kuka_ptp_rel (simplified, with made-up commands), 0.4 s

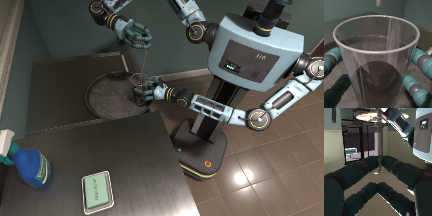R joints 22 131 -48 100 19 104 -26, 295 -371 370, 3 98 -17, -100 3 0, 0, tips 19 -5 131, 19 10 131, -19 5 131, -19 -7 131. L joints 50 -17 -91 72 -133 10 -87, 293 -391 115, 2 -98 -21, -100 -2 -1, 71, tips 19 41 131, 19 -45 131, -19 -41 131, -19 38 131. Torso joints 713. Camera 850 -74 785, -58 -21 -79, -45 89 10

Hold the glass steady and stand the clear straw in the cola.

R: PTP_REL {A1 -0.43, A2 -2.28, A3 -1.99, A4 0.58, A5 -2.30, A6 -1.73, A7 -2.77}
R: GRIP(0.3)
L: PTP_REL {A1 0.03, A2 -0.07, A3 -0.03, A4 -0.09, A5 0.04, A6 -0.01, A7 0.00}
L: GRIP(56.2)
